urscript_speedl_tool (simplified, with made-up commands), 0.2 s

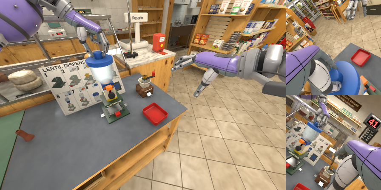R 148 181 283, -31 88 35, -57 -47 67, 96, tips 15 -12 123, 21 106 124, 4 106 125, -13 107 122. L -188 131 413, 0 100 0, -94 0 -35, 28, tips 16 -25 124, 24 -67 125, 6 -68 125, -10 -42 56. Base. Head 0 41. Camera 499, 0 66 75, 100 0 0

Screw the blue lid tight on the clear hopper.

right: speedl(in_tool([0.000, 0.000, 0.000, 0.00, 0.00, 0.00]), a=5)
right: rq_move(0)
right: set_thumb([0.000, 0.000, 0.000])
right: set_index([0.000, 0.000, 0.000])
right: set_middle([0.000, 0.000, 0.000])
right: set_ring([0.000, 0.000, 0.000])
left: speedl(in_tool([-0.001, -0.002, -0.002, -0.01, 0.03, -0.40]), a=5)
left: rq_move(218)
left: set_thumb([-0.003, 0.107, 0.033])
left: set_index([0.008, -0.055, 0.016])
left: set_middle([0.001, -0.051, 0.016])
left: set_ring([0.000, 0.000, 0.000])
set_base([0.000, 0.000, 0.00])
set_head([0.00, 0.00])
